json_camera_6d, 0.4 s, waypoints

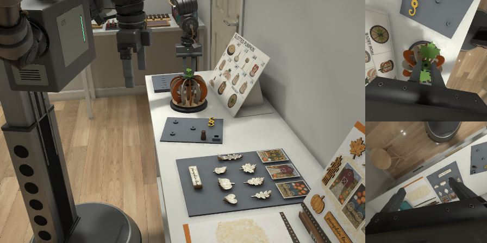R -118 -122 935, 2 88 48, 15 -48 86, 110. L 28 -223 1629, 2 88 48, -100 6 -6, 23. Base. Camera 783, -2 -88 -48
{"right": {"position": [-0.118, -0.122, 0.935], "rotation": [-0.989, -0.051, 0.141, 0.148, -0.480, 0.864], "gripper": 0.110}, "left": {"position": [0.028, -0.223, 1.629], "rotation": [0.075, 0.476, -0.876, -0.997, 0.056, -0.055], "gripper": 0.023}, "base": [0.000, 0.000, 0.000]}

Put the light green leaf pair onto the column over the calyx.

{"right": {"position": [-0.117, -0.121, 0.935], "rotation": [-0.989, -0.051, 0.142, 0.149, -0.480, 0.865], "gripper": 0.110}, "left": {"position": [0.025, -0.243, 1.681], "rotation": [0.124, 0.471, -0.873, -0.992, 0.080, -0.098], "gripper": 0.000}, "base": [0.000, 0.000, 0.000]}
